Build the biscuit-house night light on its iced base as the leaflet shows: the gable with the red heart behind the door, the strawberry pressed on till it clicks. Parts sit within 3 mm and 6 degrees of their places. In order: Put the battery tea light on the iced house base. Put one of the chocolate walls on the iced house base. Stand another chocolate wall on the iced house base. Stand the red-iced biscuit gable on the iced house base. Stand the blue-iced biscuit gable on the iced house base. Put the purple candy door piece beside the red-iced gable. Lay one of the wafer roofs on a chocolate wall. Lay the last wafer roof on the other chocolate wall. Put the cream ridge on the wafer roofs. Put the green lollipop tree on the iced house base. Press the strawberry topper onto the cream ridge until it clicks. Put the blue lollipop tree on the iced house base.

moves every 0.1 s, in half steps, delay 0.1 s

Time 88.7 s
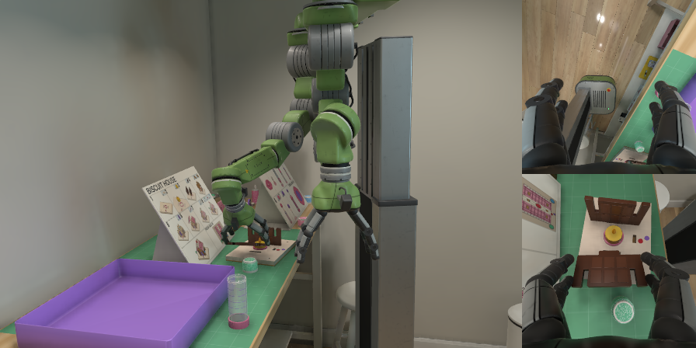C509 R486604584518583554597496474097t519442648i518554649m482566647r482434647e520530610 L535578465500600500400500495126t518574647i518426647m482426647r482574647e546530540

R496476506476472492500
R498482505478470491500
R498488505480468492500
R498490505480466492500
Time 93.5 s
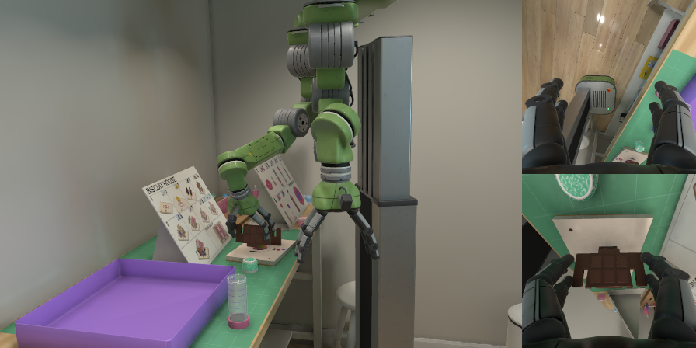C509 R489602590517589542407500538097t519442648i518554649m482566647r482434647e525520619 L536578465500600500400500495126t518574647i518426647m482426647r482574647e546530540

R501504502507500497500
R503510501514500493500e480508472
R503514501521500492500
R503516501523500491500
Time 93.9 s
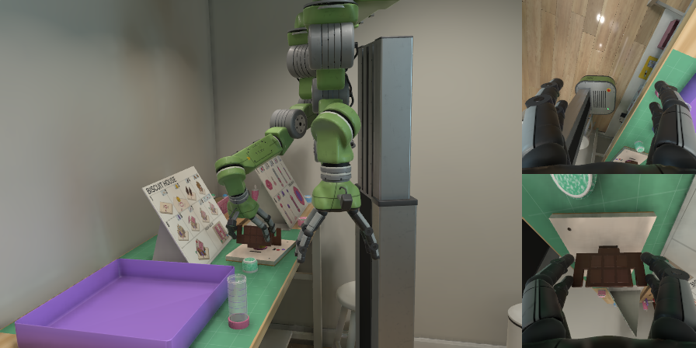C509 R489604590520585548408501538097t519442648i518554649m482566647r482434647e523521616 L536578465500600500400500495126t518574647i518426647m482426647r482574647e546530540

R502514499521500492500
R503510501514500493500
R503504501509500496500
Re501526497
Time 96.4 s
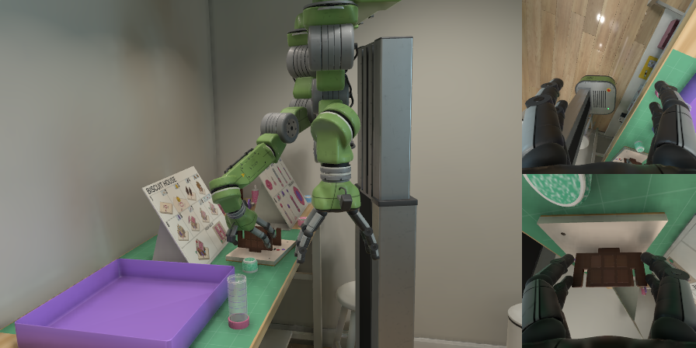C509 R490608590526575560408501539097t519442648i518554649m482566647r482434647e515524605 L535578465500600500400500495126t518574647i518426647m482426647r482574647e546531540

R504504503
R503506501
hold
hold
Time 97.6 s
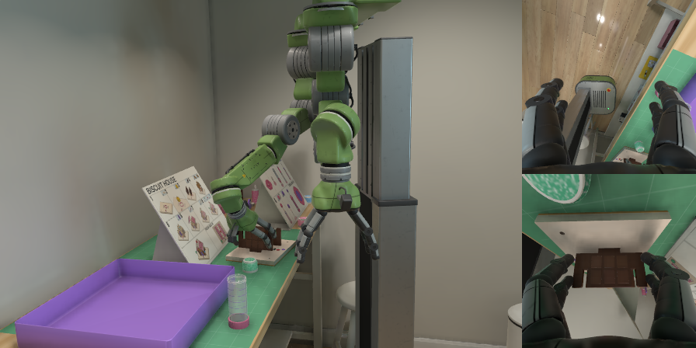C509 R490609591526575560408501539097t519442648i518554649m482566647r482435647e516525606 L536578465500600500400500495126t518574647i518426647m482426647r482574647e546531540

hold
hold
R501500502
hold
hold
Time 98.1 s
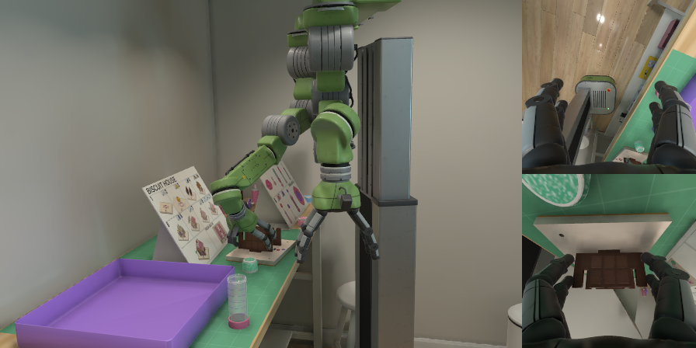C509 R490610591526575560408501539097t519442648i518554649m482566647r482435647e516525606 L536578465500600500400500495126t518574647i518426647m482426647r482574647e546531540

R503502501
R503506501
R501506502
R501506502
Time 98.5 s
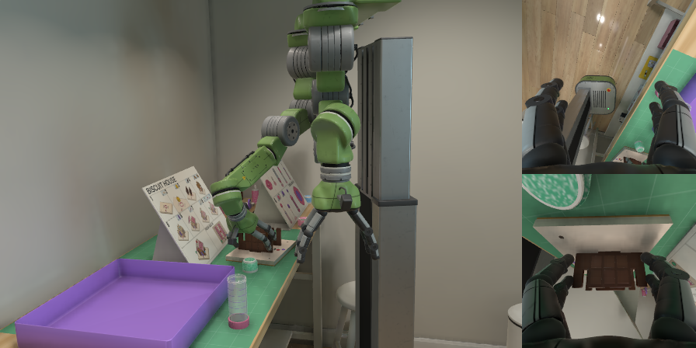C509 R490611591526575561408501539097t519442648i518554649m482566647r482435647e516525605 L536578465500600500400500495126t518574647i518426647m482426647r482574647e546531540

hold
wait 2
Rr500511502
Rt500496500i500505500m500493502r500506502
Rt500489499i500513499m500501501r500498501
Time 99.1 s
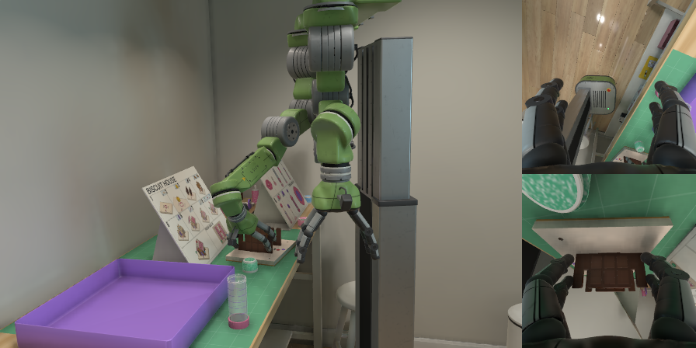C509 R490611591526575561408501539097t519442648i518554649m482566647r482435647e515526605 L536578465500600500400500495126t518574647i518426647m482426647r482574647e546531540

Rt500488499i500518498m500507500r500492500
Rt500489499i500514498m500507500r500492500
Ri500508498r500494499
hold
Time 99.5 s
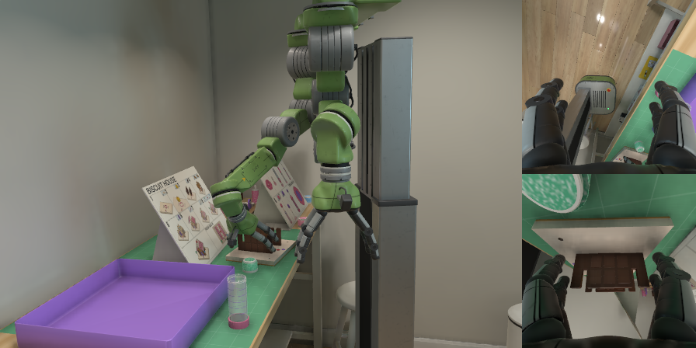C509 R490611591526575561408501539126t519427647i518572647m482573647r482426647e515526605 L536578465500600500400500495126t518574647i518426647m482426647r482574647e546531540

hold
R501498502
R501490497r500501500
R498482492
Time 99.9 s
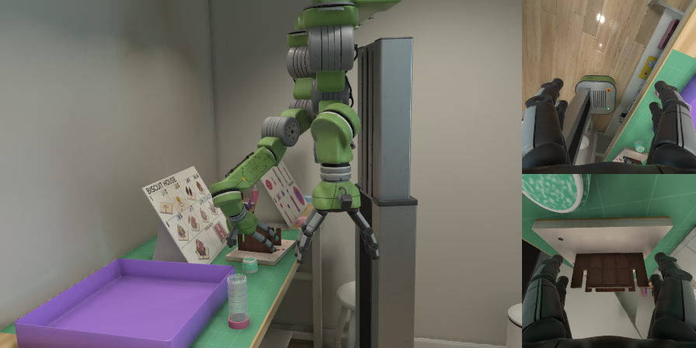C509 R490611591526575560408501539126t519426647i518574647m482574647r482425647e515526605 L536578465500600500400500495126t518574647i518426647m482426647r482574647e546531540

R494470483
R491460477
R493464481
R495476489
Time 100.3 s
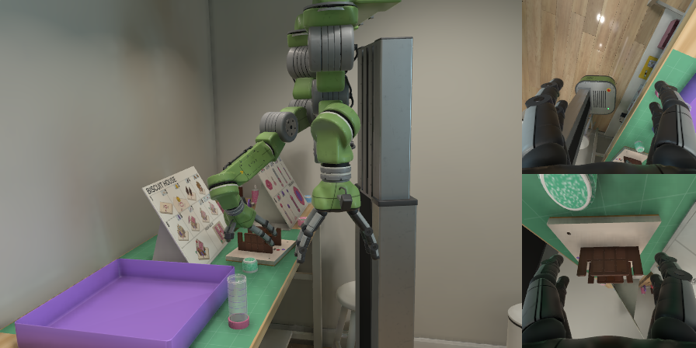C509 R488605586526576560408501539126t519426647i518574647m482574647r482427647e514522603 L536578465500600500400500495126t518574647i518426647m482426647r482574647e546531540

R498488496
hold
hold
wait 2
R495492504499502503500t500503500i500497500m500497500r500503500
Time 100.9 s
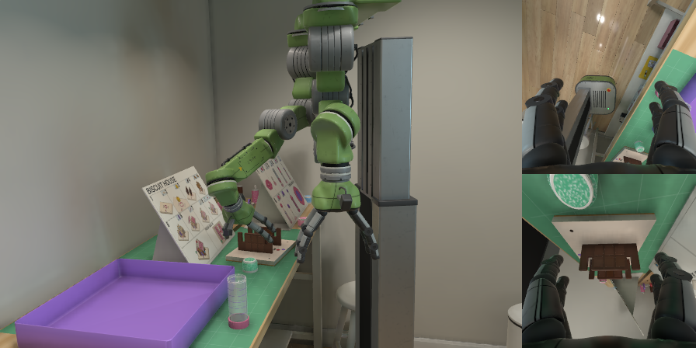C509 R488602585526575560408501539126t519426647i518574647m482574647r482427647e514520602 L536578465500600500400500495126t518574647i518426647m482426647r482574647e546531540

R488484508499506507500t500508500i500491500m500491500r500508500
R476470514500514513500t500511500i500488500m500489500r500512500
R462458518499520521500t500510500i500489500m500489500r500511500
R453450522498524523500t500508500i500489500m500490500r500511500
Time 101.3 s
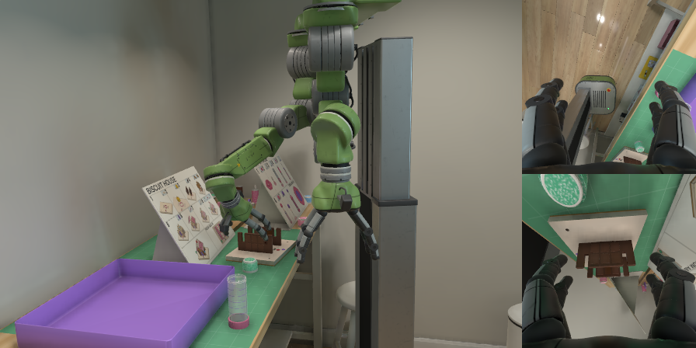C509 R485599587525577559410496543115t519434647i518565647m482565647r482435647e514518604 L536578465500600500400500495126t518574647i518426647m482426647r482574647e546531540

R448446525499526525500t500506500i500489500m500490500r500511500
R448444525499528525500t500505500i500489500m500490500r500511500
R449444522499528525500t500506500i500489500m500490500r500511500
R447444523499528525500t500507500i500489500m500490500r500511500
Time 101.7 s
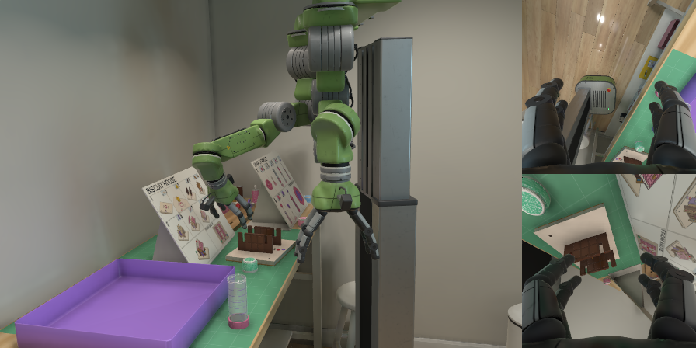C509 R474588591521582552422482560093t519443647i518552647m482553647r482449647e513514610 L536578465500600500400500495126t518574647i518426647m482426647r482574647e546531540

R448444525496528524500t500508500i500489500m500489500r500511500
R448444525496528524500t500508500i500488500m500489500r500511500
R448444525495530522500t500509500i500488500m500489500r500512500
R449444527495530522500t500509500i500488500m500488500r500512500
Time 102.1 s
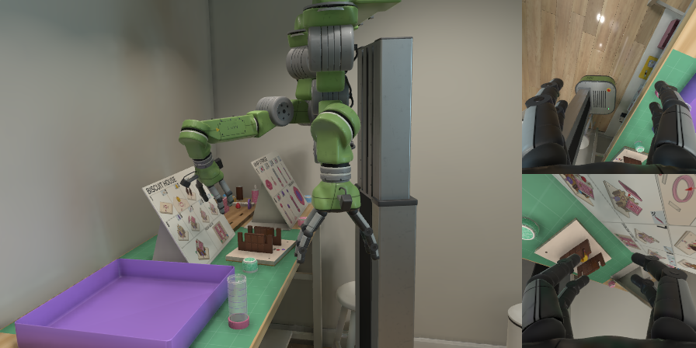C509 R462576596516587546441471576070t519453647i518539647m482541647r482462647e511510614 L535578465500600500400500495126t518574647i518426647m482426647r482574647e546531540

R449442527495530522500t500509500i500488500m500488500r500513500
R449442529494530520500t500511499i500489499m500487499r500511499
R449442529493530519500t500512499i500494499m500494499r500506499
R449442529493532519500t500513500i500496500m500494500r500504500
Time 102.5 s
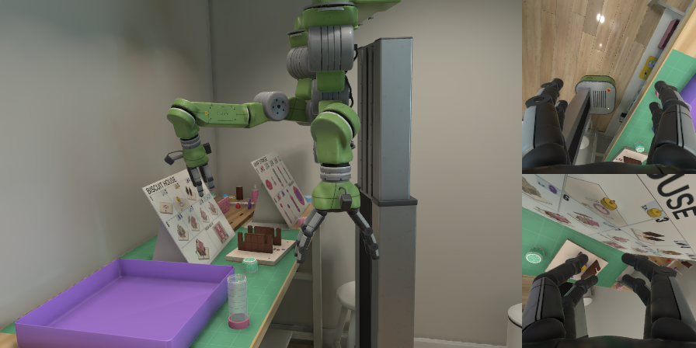C509 R450564601512592538465468588044t519465647i518524647m482527647r482476647e508506618 L535578465500600500400500495126t518574647i518426647m482426647r482574647e546531540

R450442530493532519500i500500501m500499500r500501500
R456448537493532519500t500502499i500493498m500492498r500508498
R460456546493532517500t500502500i500498500m500498500r500501500
R466466554494534514500t500504499i500496499m500496499r500503499
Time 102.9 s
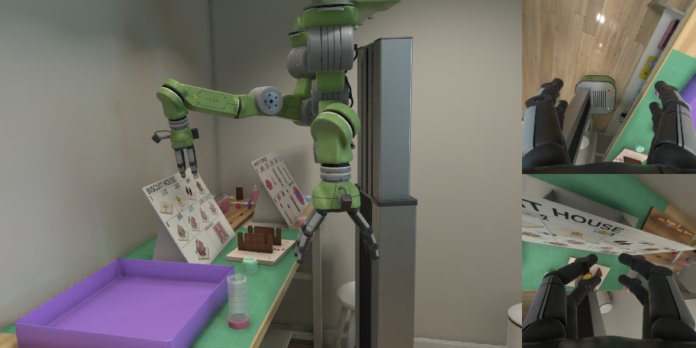C509 R439553607508595531491469595028t519477647i518521647m482521646r482480646e504502621 L535578465500600500400500495126t518574647i518426647m482426647r482574647e546531540

R470474559494534514500t500510498i500491497m500491497r500508497
R476482565495534513500t500502500i500502500m500501500r500498500
R480488574495536513500r500496502
R483494581494536512500i500506502m500506502
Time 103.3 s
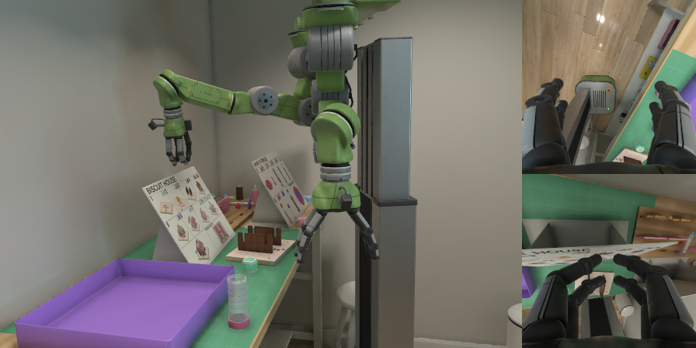C509 R432547619505597525518475595015t519483645i518514644m482514644r482486644e501501626 L535578465500600500400500495126t518574647i518426647m482426647r482574647e546531540

R487500584496536511500r500497501
R491506588498536510500
R493512592497536508500
R496516593497536508500
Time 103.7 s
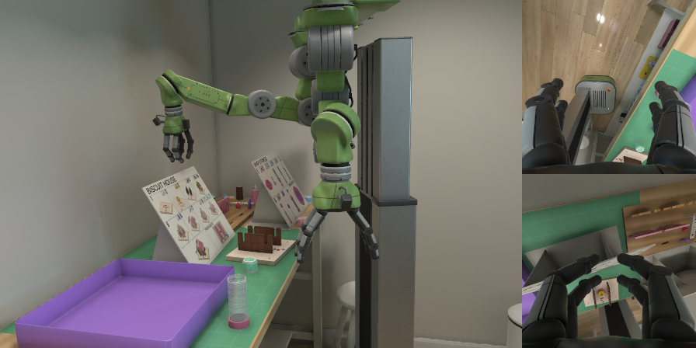C509 R429547637503598520545480587024t519480646i518520646m482520646r482480647e501505633 L536578465500600500400500495126t518574647i518426647m482426647r482574647e546531540

R498518592497536508500
R502522592497536508500
R503524594497536508500
R505528593497536508500
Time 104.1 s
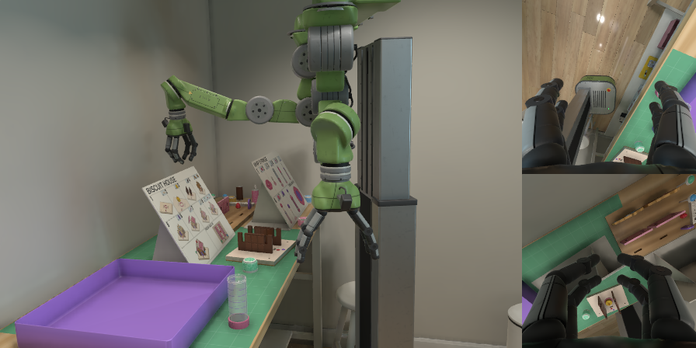C509 R428551656503599516568486572024t519480646i518520646m482520646r482480647e500510641 L535578465500600500400500495126t518574647i518426647m482426647r482574647e546531540

R507530592497536508500
R509534593496538506500
R511536592496538506500
R513538591496536506500
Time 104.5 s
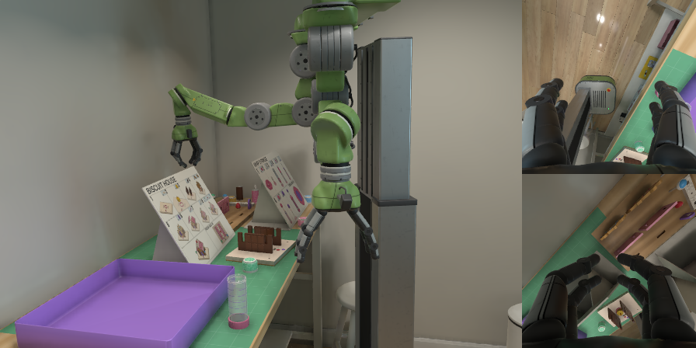C509 R429558676503599512586491551024t519480646i518520646m482520646r482480647e499515650 L536578465500600500400500495126t518574647i518426647m482426647r482574647e546531540

R515540592496536506500
R515542592496536506500
R516546590496536506500
R516548588496538506500
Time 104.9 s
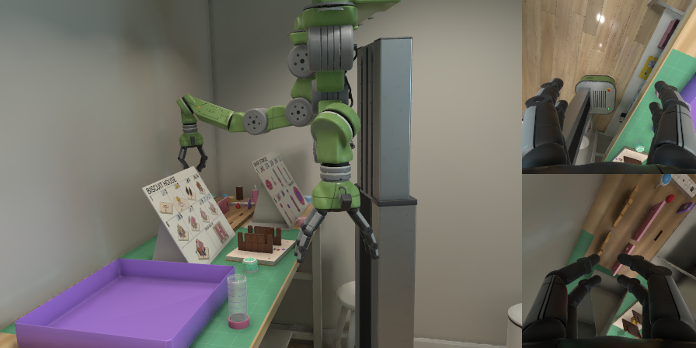C509 R431567696502600508597496526024t519480646i518520646m482520646r482480647e499520659 L535578466500600500400500495126t518574647i518426647m482426647r482574647e546531540

R515548586495538504500
R515548582495538504500
R514550575495536504500
R512550563497534504500
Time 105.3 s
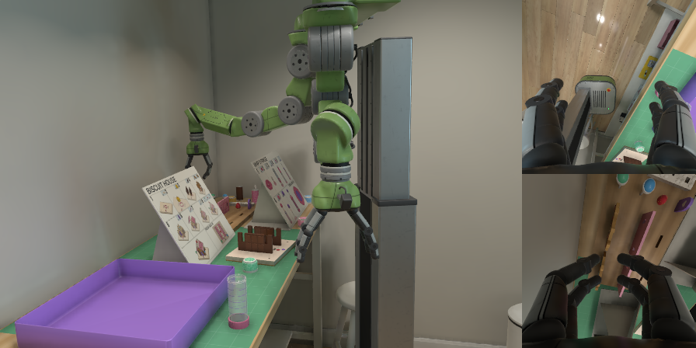C509 R434578715501600504600499498024t519480646i518520646m482520646r482480647e497522669 L535578466500600500400500495126t518574647i518426647m482426647r482574647e546531540

R508546549497530504500
R505534529499522503500
R504522513499514503500
hold
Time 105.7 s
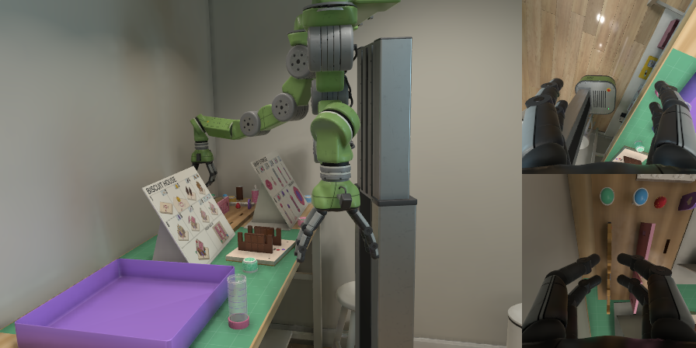C509 R436588726500600500597500476024t519480646i518520646m482520646r482480647e496522676 L535578466500600500400500495126t518574647i518426647m482426647r482574647e546531540

R502500499
hold
hold
hold
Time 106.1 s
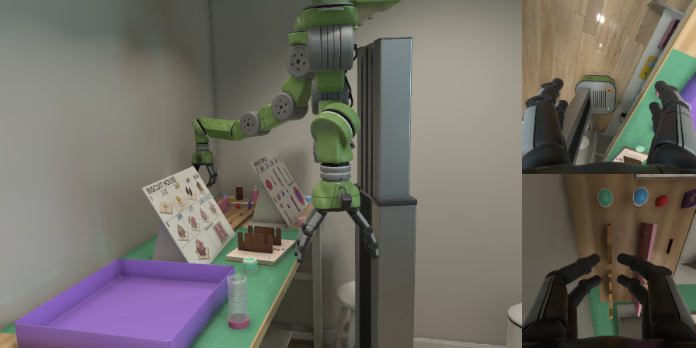C509 R436589726499600500596501473024t519480646i518520646m482520646r482480647e496523677 L536578466500600500400500495126t518574647i518426647m482426647r482574647e546531540

hold
R503498496
hold
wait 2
R502508499499500498500
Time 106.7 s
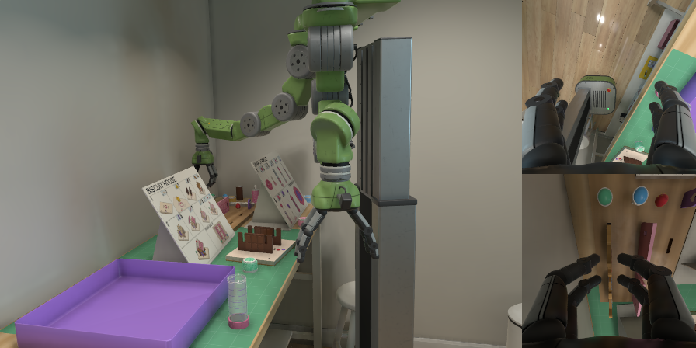C509 R436589726499600500596501474024t519480646i518520646m482520646r482480647e496523677 L535578466500600500400500495126t518574647i518426647m482426647r482574647e546531540

R502522499
R501540497
R501554497
R502556499
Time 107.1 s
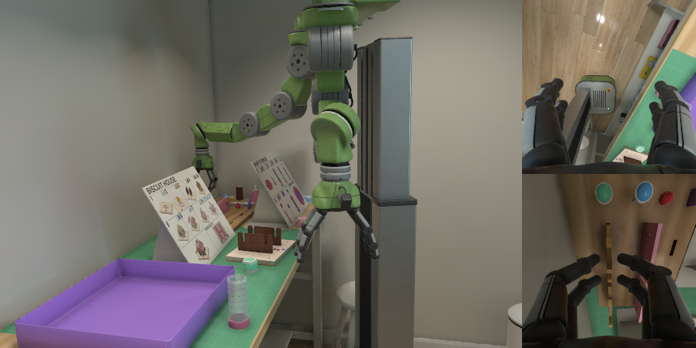C509 R436596726500600499596500474024t519480646i518520646m482520646r482480647e495523677 L535578466500600500400500495126t518574647i518426647m482426647r482574647e546531540

R502550499
R502536499
R502524499
R502510499
